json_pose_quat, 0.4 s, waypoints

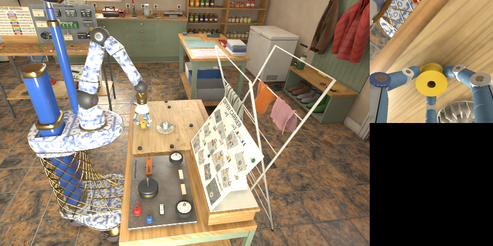R 354 9 32, -1 1 -100, 97 24 -1, 43, tips 0 -29 146, 26 15 146, -26 14 146. Base. Camera 378 -1195 837, 16 81 -56, 98 -17 4
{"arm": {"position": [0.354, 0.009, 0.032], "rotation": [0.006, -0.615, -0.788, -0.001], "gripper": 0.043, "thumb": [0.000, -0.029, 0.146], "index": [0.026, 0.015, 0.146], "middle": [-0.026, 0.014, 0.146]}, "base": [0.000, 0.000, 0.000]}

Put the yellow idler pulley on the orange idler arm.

{"arm": {"position": [0.355, 0.005, 0.049], "gripper": 0.024, "thumb": [0.000, -0.005, 0.135], "index": [-0.005, -0.003, 0.128], "middle": [0.004, -0.002, 0.129]}}
